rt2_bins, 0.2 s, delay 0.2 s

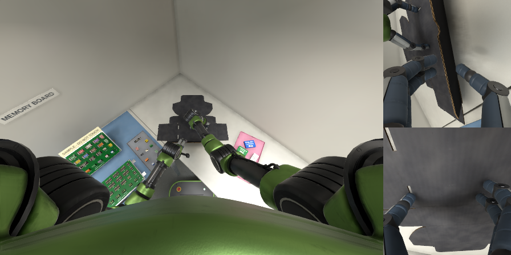R 570 -61 19, 17 4 -98, -8 100 3, 103, tips 0 -61 145, 12 63 146, -12 55 147. L 406 57 72, 66 -30 -69, -62 28 -73, 30, tips 0 23 144, 12 -24 146, -12 -24 146. Base. Head 0 63. Camera 94 0 938, 45 0 -89, 0 -100 0

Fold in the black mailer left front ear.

0 128 128 128 128 128 128 78 128 129 128 128 128 128 128 128 128 118 141 124 128 128 91 224 128 121 125 128 132 126 128 132 126 128 128 128 128 128
